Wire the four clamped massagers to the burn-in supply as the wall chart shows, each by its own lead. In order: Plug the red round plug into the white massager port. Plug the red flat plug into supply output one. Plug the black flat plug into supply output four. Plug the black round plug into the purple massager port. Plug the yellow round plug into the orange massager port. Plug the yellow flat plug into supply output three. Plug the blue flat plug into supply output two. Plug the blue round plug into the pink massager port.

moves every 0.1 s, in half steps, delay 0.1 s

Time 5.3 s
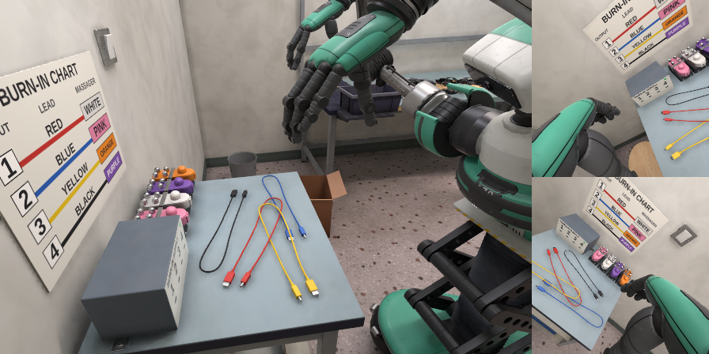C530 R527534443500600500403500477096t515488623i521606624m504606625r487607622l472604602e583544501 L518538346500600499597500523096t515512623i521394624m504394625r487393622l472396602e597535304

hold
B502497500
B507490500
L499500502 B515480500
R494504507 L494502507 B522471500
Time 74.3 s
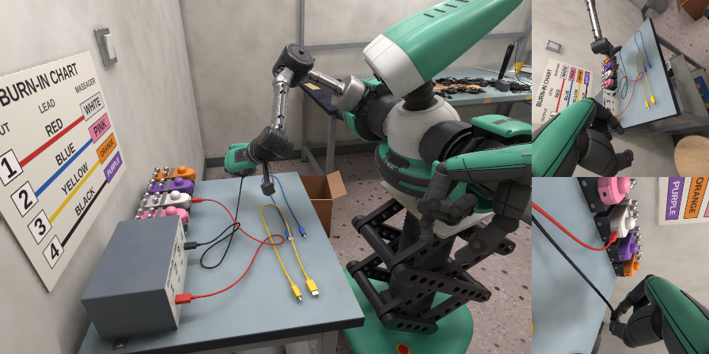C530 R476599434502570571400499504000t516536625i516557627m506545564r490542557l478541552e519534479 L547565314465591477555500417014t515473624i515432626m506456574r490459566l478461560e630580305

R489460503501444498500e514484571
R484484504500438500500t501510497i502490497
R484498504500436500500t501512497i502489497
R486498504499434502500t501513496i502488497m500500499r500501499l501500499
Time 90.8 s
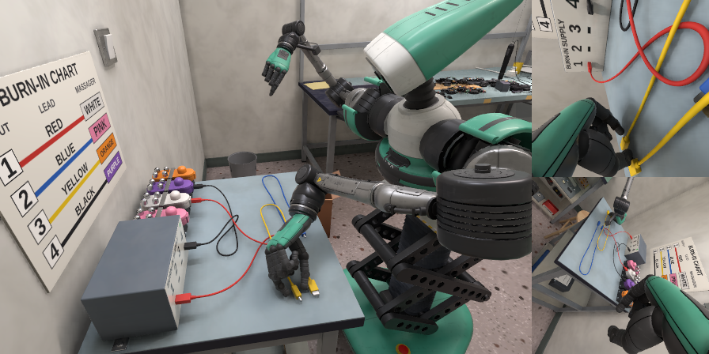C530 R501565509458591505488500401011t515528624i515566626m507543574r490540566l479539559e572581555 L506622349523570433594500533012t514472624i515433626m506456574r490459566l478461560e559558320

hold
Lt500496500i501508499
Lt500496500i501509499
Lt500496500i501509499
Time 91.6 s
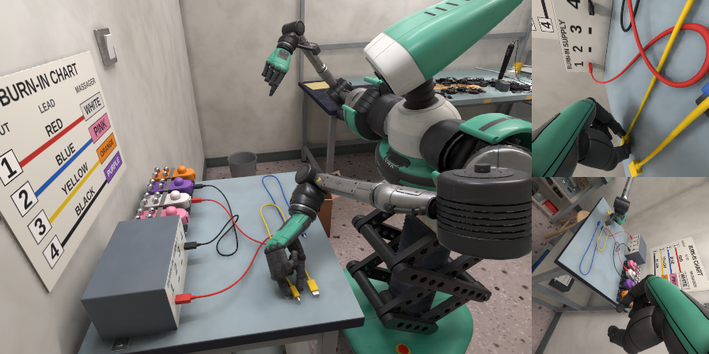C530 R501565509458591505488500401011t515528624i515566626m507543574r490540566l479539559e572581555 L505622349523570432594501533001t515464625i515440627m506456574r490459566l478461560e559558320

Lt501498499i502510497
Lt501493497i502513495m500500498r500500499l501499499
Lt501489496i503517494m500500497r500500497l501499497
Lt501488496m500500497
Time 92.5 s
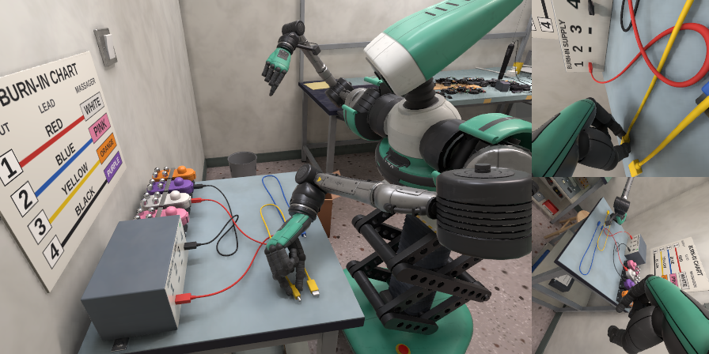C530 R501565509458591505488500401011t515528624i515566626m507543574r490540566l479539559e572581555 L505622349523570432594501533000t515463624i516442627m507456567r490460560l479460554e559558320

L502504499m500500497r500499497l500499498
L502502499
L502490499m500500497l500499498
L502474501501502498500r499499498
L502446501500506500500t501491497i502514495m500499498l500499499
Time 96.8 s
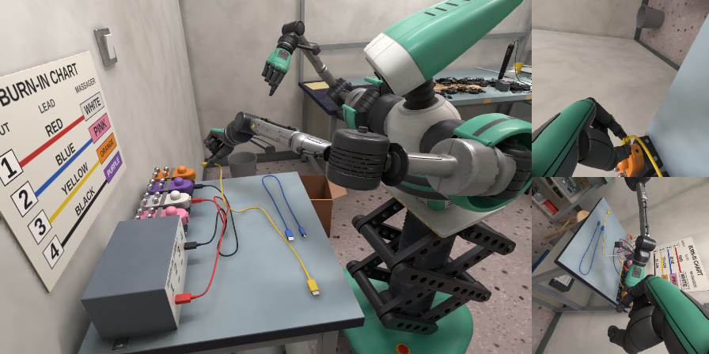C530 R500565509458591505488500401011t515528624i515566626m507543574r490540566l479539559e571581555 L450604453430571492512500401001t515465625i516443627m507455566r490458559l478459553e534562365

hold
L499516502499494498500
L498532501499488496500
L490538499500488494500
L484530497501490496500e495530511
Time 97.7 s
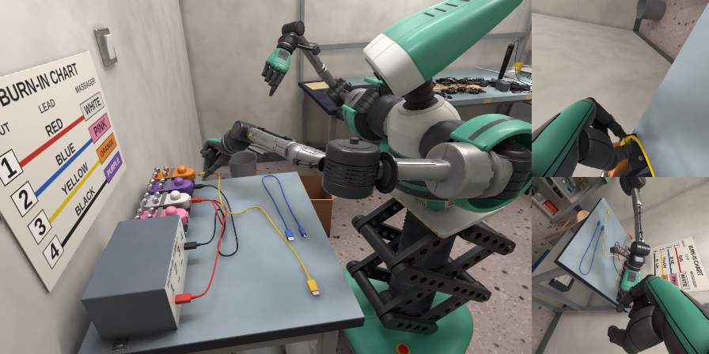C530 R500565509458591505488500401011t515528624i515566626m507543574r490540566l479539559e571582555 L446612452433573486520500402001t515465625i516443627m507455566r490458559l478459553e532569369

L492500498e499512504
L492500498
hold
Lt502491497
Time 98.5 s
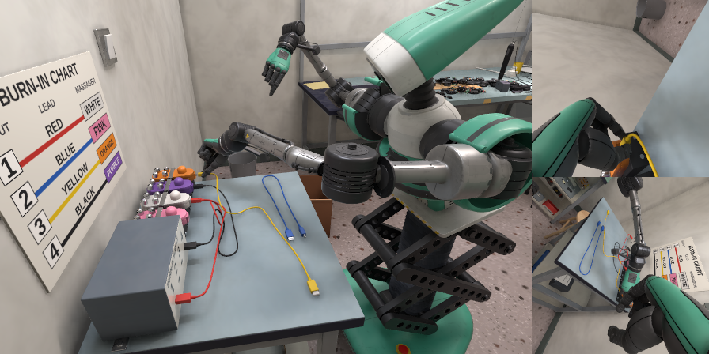C530 R501565509458591505488500401011t515528624i515566626m507543574r490540566l479539559e571581555 L445612452433573487520500402000t516464624i516443626m507455566r490458558l479459553e532571369

L497496497t504472487i505527487
L495496494t504473488i505526488m500500499r499499499l500500499
L493498494t505471487i506528487
L492500491m500500499
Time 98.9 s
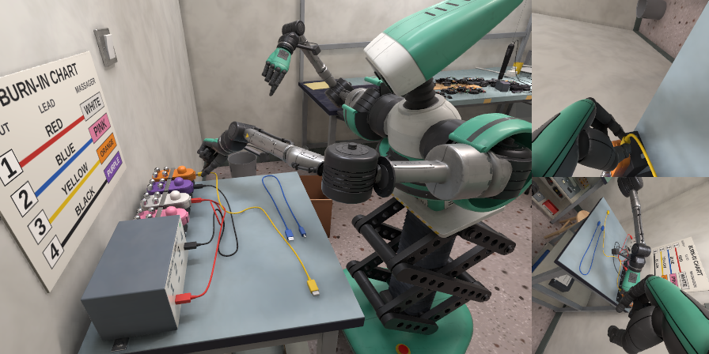C530 R501565509458591505488500401011t515528624i515566626m507543574r490540566l479539559e571581555 L445611452433573487519500402000t515463624i516444626m507455564r490457557l478458552e532571369

L490500491r500500499
L491500489m500500499
hold
hold
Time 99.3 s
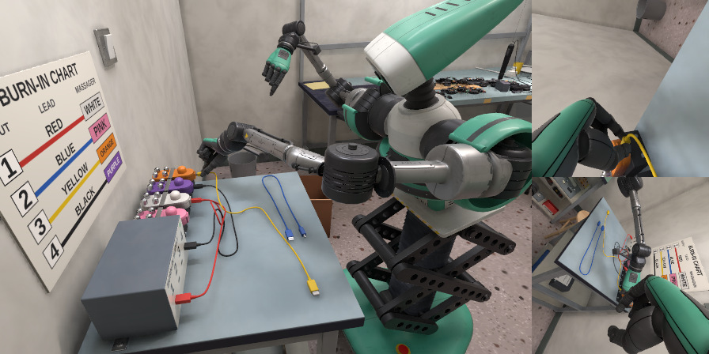C530 R501565509458591505488500401011t515528624i515566626m507543574r490540566l479539559e571581555 L444611451433573487519500402000t515463624i516443626m507455563r490457556l478459551e532571369

hold
L490502493
L490504493
L488504490
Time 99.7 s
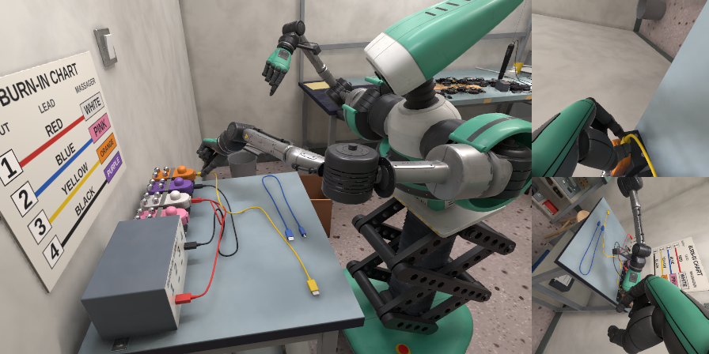C530 R501565509458591505488500401011t515528624i515566626m507543574r490540566l479539559e571581555 L444611451433573487519500402000t515463624i516443626m507455563r490457556l478459551e532571369

L487504488
L483502487
L481502486
L481502486
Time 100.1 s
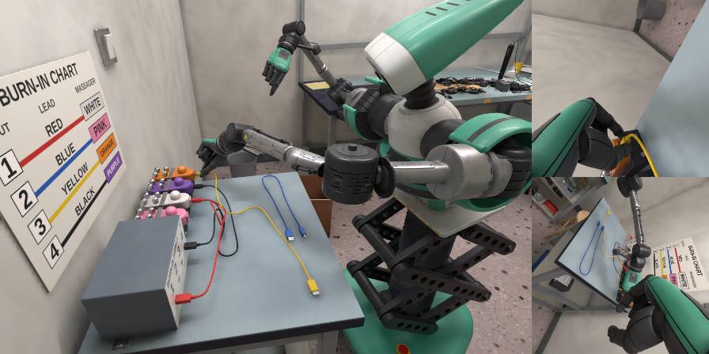C530 R501565509458591505488500401011t515528624i515566626m507543574r490540566l479539559e571581555 L444611451433574488518500402000t516463624i516443626m507455563r490457556l478459551e532572369

L481504486
L481504488
hold
L482504490
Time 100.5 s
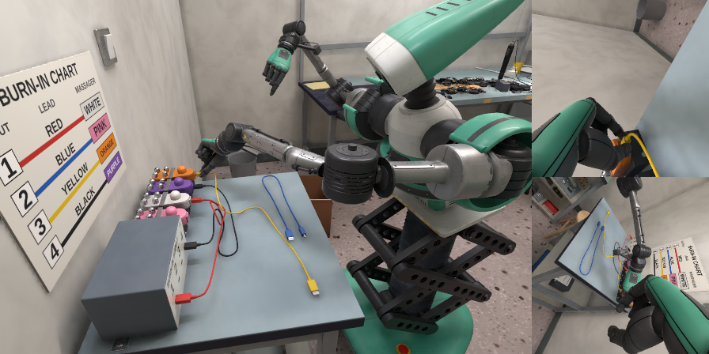C530 R501565509458591505488500401011t515528624i515566626m507543574r490540566l479539559e571581555 L443611451433574488518500402000t516463624i516444626m507455563r490457556l478459551e532572370

L481504492
hold
hold
hold
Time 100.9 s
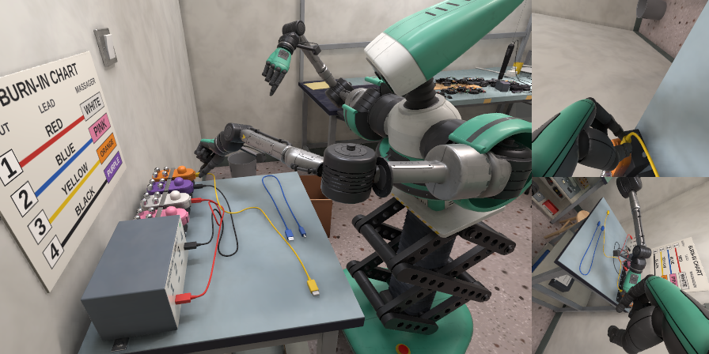C530 R501565509458591505488500401011t515528624i515566626m507543574r490540566l479539559e571581555 L443611451433574487519500402000t517463624i516444626m507455563r490457556l478459551e532572371

L491500495
L495500496
L498500499
L502500501
hold
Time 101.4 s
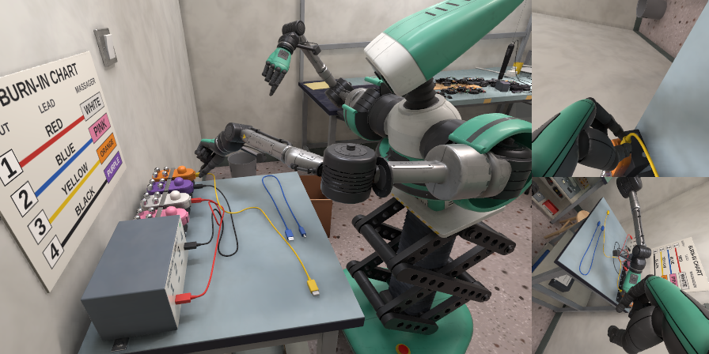C530 R501565509458591505488500401011t515528624i515566626m507543574r490540566l479539559e571581554 L443611452433573487519500402000t516464624i516444626m507455563r490457556l478459551e532572371

L502500501
Lt502478491i504521491
Lt502481493i503518493
Lt502485495i502513496m500499499r500499499
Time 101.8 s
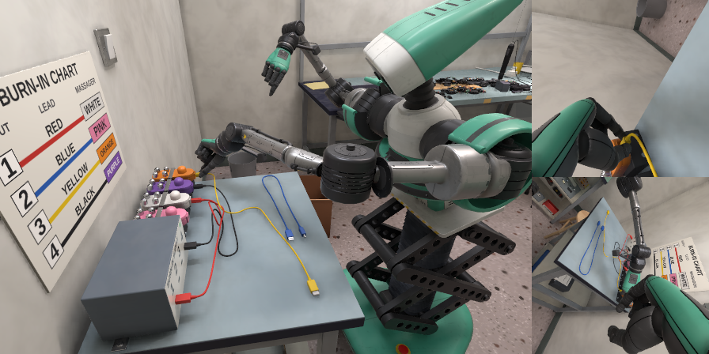C530 R500565509458591505488500401011t515528624i515566626m507543574r490540566l479539559e571581555 L443612452433573487520500402000t515464624i516443627m507455562r490457556l478459551e532572370

Lt501492498i501507498
Lt500499500i500501500m500501500r500501500
Lt500500499i500499500m500501501r500501500
Lt500501499
Lt501501499i500498499
Lt501502500i500497500
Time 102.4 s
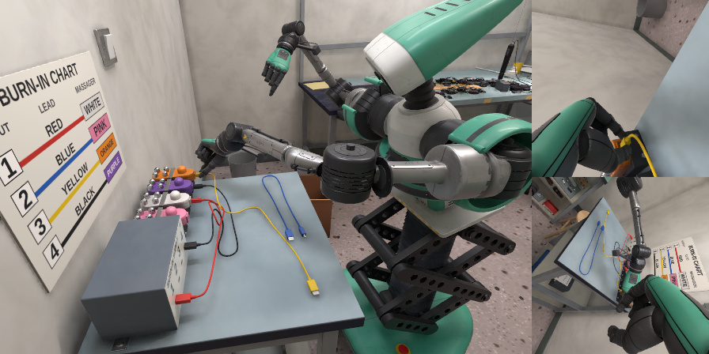C530 R500565509458591505488500401011t515528624i515566626m507543574r490540566l479539559e571581555 L443612452433573486520500402003t515467624i516442627m507455563r490458556l478458551e532572371

Lt500507500i499491499m500500502r500501504l500500502
Li499493499m500501507l500501503
Lt499504500m500500505r500503504l501502506
Lt500500501i500499500m500500503r500501505
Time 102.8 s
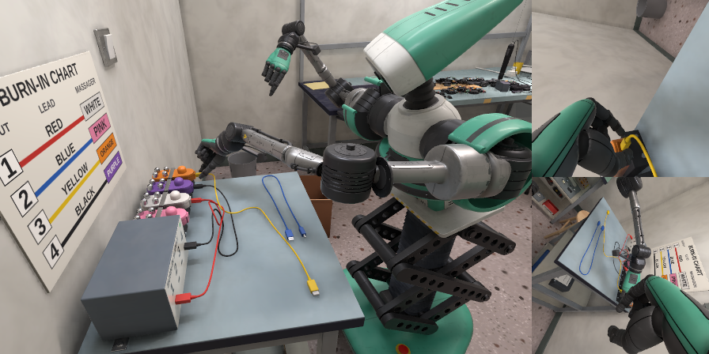C530 R500565509458591505488500401011t515528624i515566626m507543574r490540566l479539559e571581555 L443612452433573486520500402013t515473624i515434625m507456569r490459560l478460555e532572371

Lt500499500m499500502l500500503
Lr500499503l500500502
L501496498t500499500i500501500m500500502r500500502l500500502
L502488499m500500502r500500502
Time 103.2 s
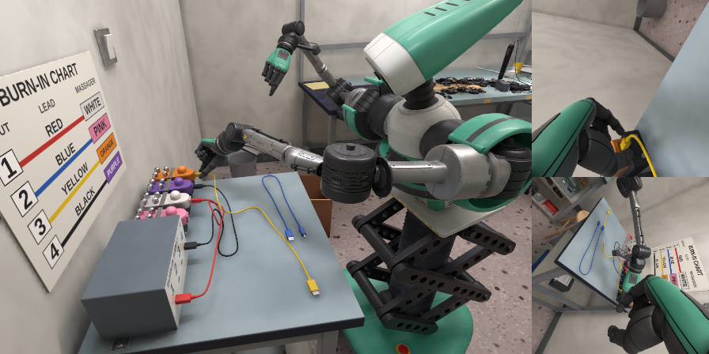C530 R500565509458591505488500401011t515528624i515566626m507543574r490540566l479539559e571581555 L443612452433573486520500402012t515472624i515434626m506456570r490460565l478460559e532572370

L504480501m500500502
L506474502m500500502
L508474502m500500502
L506480500m500500502
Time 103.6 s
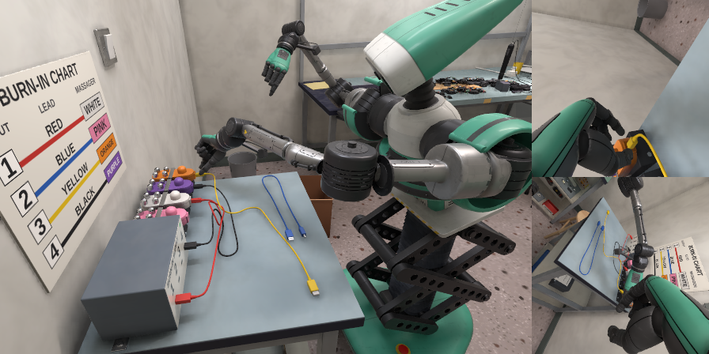C530 R500565509458591505488500401011t515528624i515566626m507543574r490540566l479539559e571581555 L444607452433573486520500402011t515472625i515434626m506457573r490460566l478460559e532570370

L504488499
hold
L500498500
hold
hold
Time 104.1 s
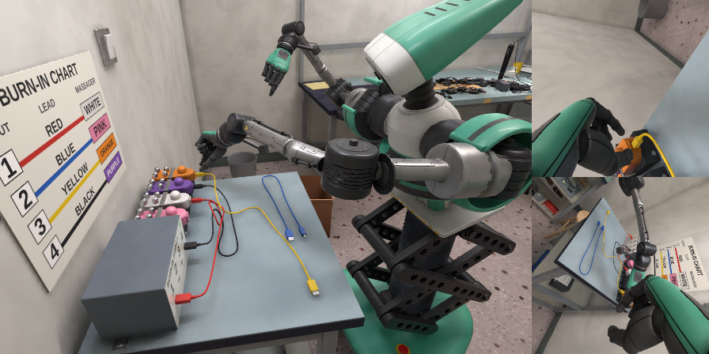C530 R500565509458591505488500401011t515528624i515566626m507543574r490540566l479539559e571581555 L444606452433573486520500402011t515472625i515435626m506457574r490460566l478460559e532569370

L514494502500496500500t500502500i500498500
L529488502498490499500t500503500i500497500
L546482499498482499500e503482482
L558480488498474499500e503486476
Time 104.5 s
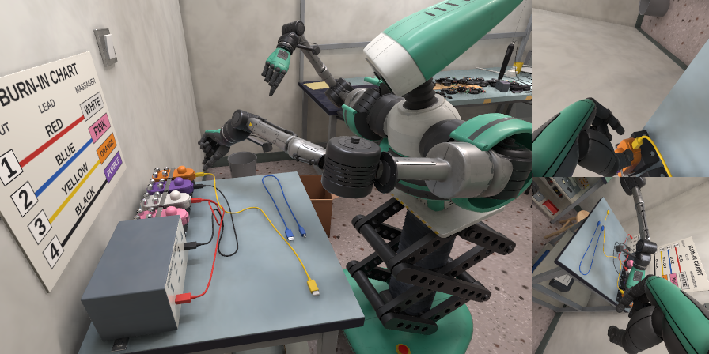C530 R500565509458591505488500401011t515528624i515566626m507543574r490540566l479539559e571581555 L449604452434573482526499403015t515474625i515432626m506456574r490460566l478460559e533567368

L563482463500466500500e508482459
L563486437498462499500e514474448
L560494418498462499500
L556500410498462499500
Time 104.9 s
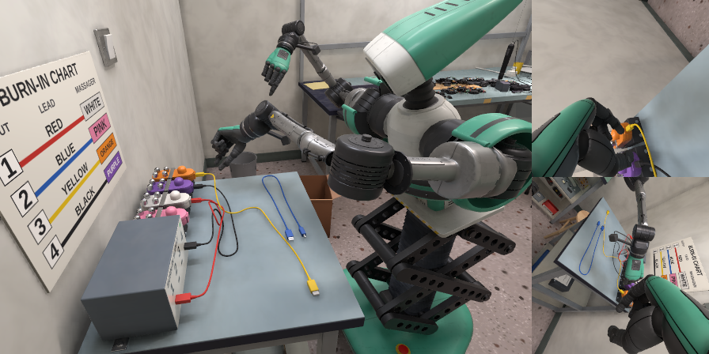C530 R500565509458591505488500401011t515528624i515566626m507543574r490540566l479539559e571581555 L461601443439573468546499411015t515475625i515432626m506456574r490460566l478460559e534564361

L553500407498460499500
L555500408496460499500e522480448
L556498406496460499500
L556498406496460499500
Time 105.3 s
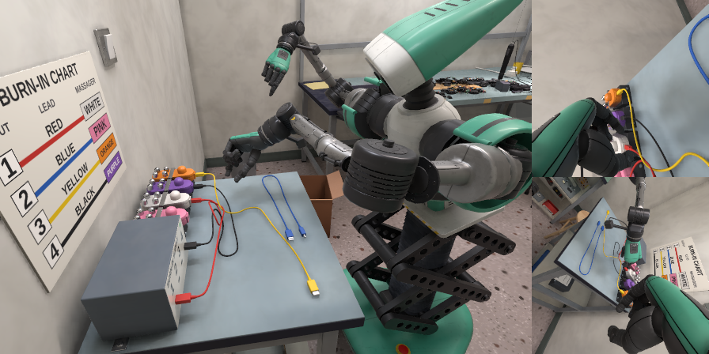C530 R500565509458591505488500401011t515528624i515566626m507543574r490540566l479539559e571581555 L474601421451572452570500428015t515475625i515432626m506456574r490460566l478460559e539560346

L555500408498460499500
L553500407496460499500e523492459
L554500405497460497500e529478461
L554500405497460497500e530478463
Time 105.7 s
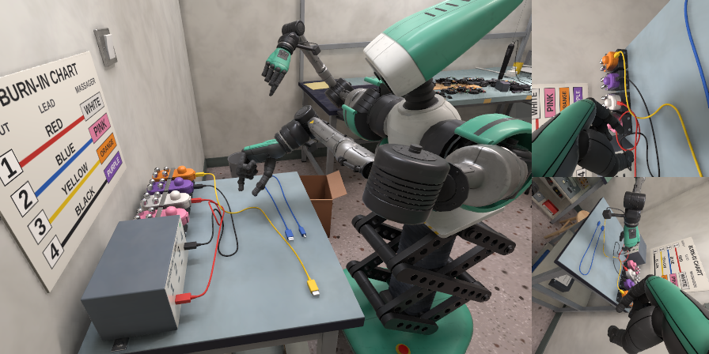C530 R500566509458591505488500401011t515528624i515566626m507543574r490540566l479539559e571582554 L485601402465572440586500449015t515475625i515432626m506456574r490460566l478460559e544558337

L554496405498460499500e532484462
L556498406498458499500e534492458
L554500405497460497500
L554500405497460497500e538496457
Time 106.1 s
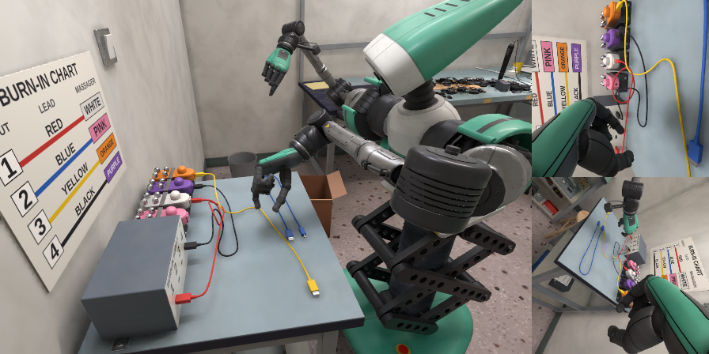C530 R500565509458591505488500401011t515528624i515566626m507543574r490540566l479539559e572581555 L496600383482571432597500475015t515475625i515432626m506456574r490460566l478460559e552556328

L554502404497460497500e546478459
L552500403498460499500e555458469
L552500405498460499500e562442475
L552510411499460498500e556452481
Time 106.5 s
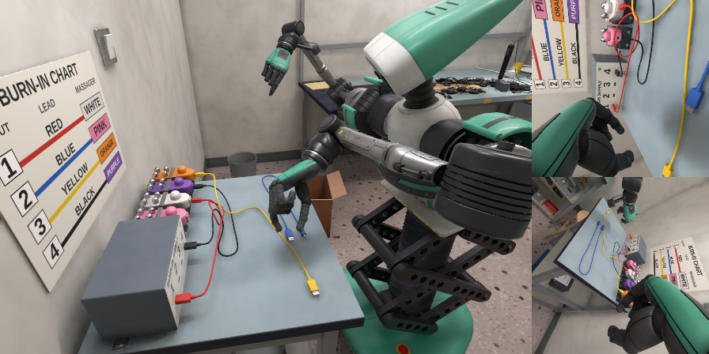C530 R500565509458591505488500401011t515528624i515566626m507543574r490540566l479539559e572581555 L506601366498571430600500498015t515475625i515432626m506456574r490460566l478460559e560552322

L540520429499462498500e536466490
L528538448499468498500e509496497
L515546471499478498500e491510502
L503540489498486499500
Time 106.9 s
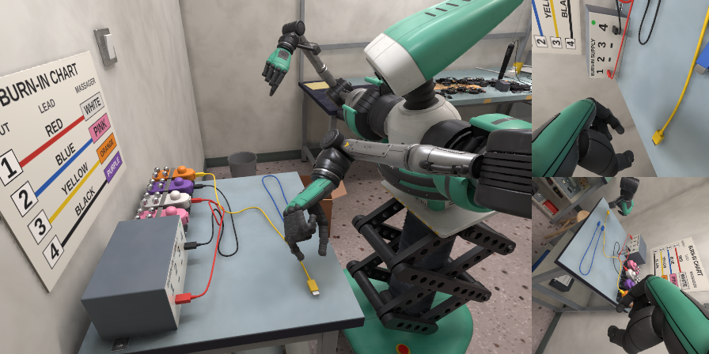C530 R501565509458591505488500401011t515528624i515566626m507543574r490540566l479539559e571582555 L514606353516571431598500522015t515475625i515432626m506456574r490460566l478460559e567546319

L501524498
hold
hold
L502514499500502500500
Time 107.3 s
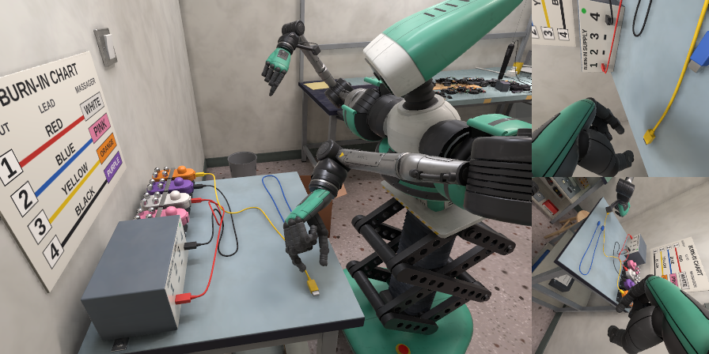C530 R501565509458591505488500401011t515528624i515566626m507543574r490540566l479539559e571582555 L515610353518570431597500525015t515475625i515432626m506456574r490460566l478460559e565548320

L501530498500504500500
L501544498500506500500
L501550498502506501500
L502544499
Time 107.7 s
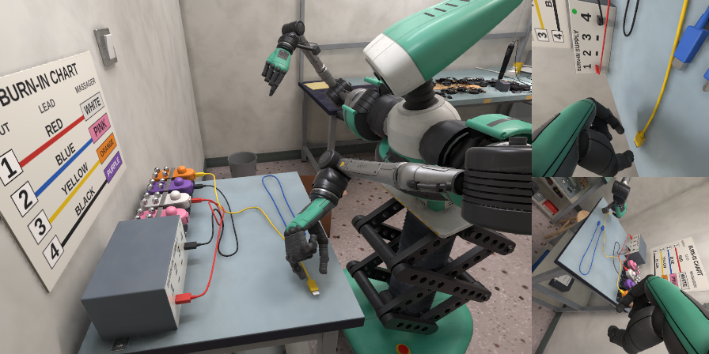C530 R500565509458591505488500401011t515528624i515566626m507543574r490540566l479539559e571582554 L515618352516570431598500522015t515475625i515432626m506456574r490460566l478460559e564551319

L502534499500502500500
L502518501
L500506500
hold
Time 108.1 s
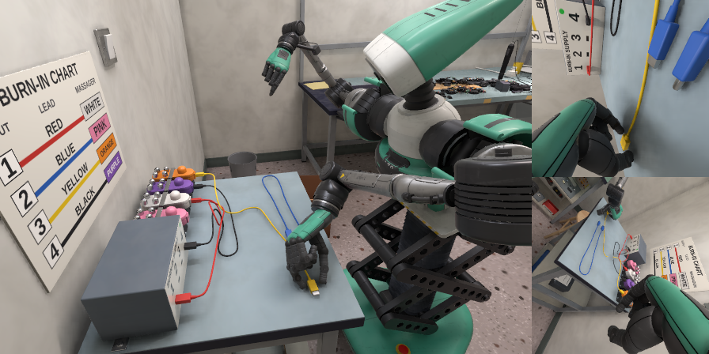C530 R501565509458591505488500401011t515528624i515566626m507543574r490540566l479539559e571582555 L515622352515570430598500521015t514475625i515432625m506456574r490460566l478460559e562553319

hold
Lt500494500i500505500
hold
Lt501494500i501506500
Lt501495500i501507500
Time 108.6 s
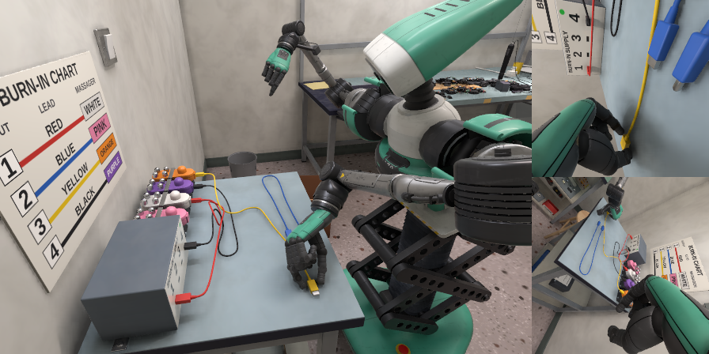C530 R501565509458591505488500401011t515528624i515566626m507543574r490540566l479539559e571582555 L514622352515570430598500521009t514469625i515433626m506457574r490460566l478460559e562553319

Lt501495500i501508500
Lt500495500i501509499
Lt500495500i501511499
Li502512499
